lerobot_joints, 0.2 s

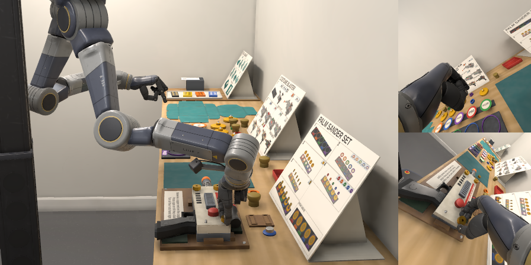R joints 66 36 -39 52 56 -97 -113, 397 -422 62, 0 0 -100, 24 97 0, 20, tips 16 28 124, 24 63 126, 6 63 125, -11 43 56, -22 42 51. L joints 21 -21 20 112 80 -56 -78, 410 275 220, 62 -16 -76, -74 20 -64, 0, tips 21 -44 80, 17 -48 124, 6 -44 74, -10 -40 66, -22 -39 59. Torso joints 797. Base. Camera -38 -1517 614, 30 91 -27, 95 -31 1
{"right_j1.pos": 66.0, "right_j2.pos": 35.8, "right_j3.pos": -38.7, "right_j4.pos": 52.3, "right_j5.pos": 55.8, "right_j6.pos": -96.6, "right_j7.pos": -112.8, "right_grip.pos": 21, "right_thumb_x.pos": 16.2, "right_thumb_y.pos": 27.7, "right_thumb_z.pos": 124.2, "right_index_x.pos": 24.4, "right_index_y.pos": 62.8, "right_index_z.pos": 125.6, "right_middle_x.pos": 6.0, "right_middle_y.pos": 63.1, "right_middle_z.pos": 124.6, "right_ring_x.pos": -10.5, "right_ring_y.pos": 42.7, "right_ring_z.pos": 56.1, "right_little_x.pos": -22.1, "right_little_y.pos": 41.6, "right_little_z.pos": 51.1, "left_j1.pos": 20.7, "left_j2.pos": -20.8, "left_j3.pos": 20.3, "left_j4.pos": 112.3, "left_j5.pos": 79.8, "left_j6.pos": -56.2, "left_j7.pos": -78.2, "left_grip.pos": 0, "left_thumb_x.pos": 21.3, "left_thumb_y.pos": -44.4, "left_thumb_z.pos": 80.2, "left_index_x.pos": 17.2, "left_index_y.pos": -47.8, "left_index_z.pos": 124.4, "left_middle_x.pos": 6.0, "left_middle_y.pos": -43.7, "left_middle_z.pos": 74.4, "left_ring_x.pos": -9.8, "left_ring_y.pos": -40.1, "left_ring_z.pos": 65.9, "left_little_x.pos": -22.4, "left_little_y.pos": -38.6, "left_little_z.pos": 59.5, "t1.pos": 796.7, "forward.pos": 0.0, "left.pos": 0.0, "turn_left.pos": 0.0}

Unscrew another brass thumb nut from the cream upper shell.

{"right_j1.pos": 73.7, "right_j2.pos": 25.0, "right_j3.pos": -35.7, "right_j4.pos": 66.3, "right_j5.pos": 51.4, "right_j6.pos": -87.7, "right_j7.pos": -92.0, "right_grip.pos": 27, "right_thumb_x.pos": 15.2, "right_thumb_y.pos": 23.7, "right_thumb_z.pos": 123.2, "right_index_x.pos": 23.4, "right_index_y.pos": 65.8, "right_index_z.pos": 124.6, "right_middle_x.pos": 6.0, "right_middle_y.pos": 68.1, "right_middle_z.pos": 124.6, "right_ring_x.pos": -10.7, "right_ring_y.pos": 42.8, "right_ring_z.pos": 55.9, "right_little_x.pos": -21.7, "right_little_y.pos": 41.7, "right_little_z.pos": 51.2, "left_j1.pos": 20.8, "left_j2.pos": -20.9, "left_j3.pos": 20.4, "left_j4.pos": 112.5, "left_j5.pos": 79.9, "left_j6.pos": -56.3, "left_j7.pos": -78.2, "left_grip.pos": 0, "left_thumb_x.pos": 20.9, "left_thumb_y.pos": -44.3, "left_thumb_z.pos": 80.8, "left_index_x.pos": 17.2, "left_index_y.pos": -48.3, "left_index_z.pos": 124.6, "left_middle_x.pos": 6.2, "left_middle_y.pos": -43.7, "left_middle_z.pos": 74.5, "left_ring_x.pos": -9.8, "left_ring_y.pos": -40.1, "left_ring_z.pos": 65.8, "left_little_x.pos": -22.4, "left_little_y.pos": -38.7, "left_little_z.pos": 59.7, "t1.pos": 796.4, "forward.pos": 0.0, "left.pos": 0.0, "turn_left.pos": 0.0}
